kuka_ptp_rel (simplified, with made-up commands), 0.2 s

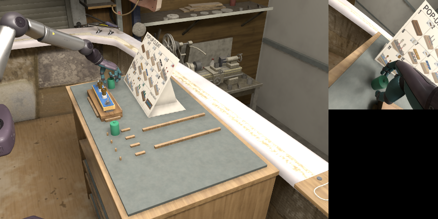R joints -50 56 -27 69 -2 28 42, 645 350 56, 0 0 -100, 100 -1 0, 48, tips 15 15 124, 24 78 125, 6 78 125, -10 40 66, -21 39 60. Torso joints 706. Base. Camera 266 -1140 792, 36 77 -52, 91 -42 0

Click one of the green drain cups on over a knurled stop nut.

GRIP(38.4)
SET_thumb({thumb_x 0.4, thumb_y 5.6, thumb_z 0.2})
SET_index({index_x 0.1, index_y -5.4, index_z -0.1})
SET_middle({middle_x 0.0, middle_y -5.1, middle_z 0.0})
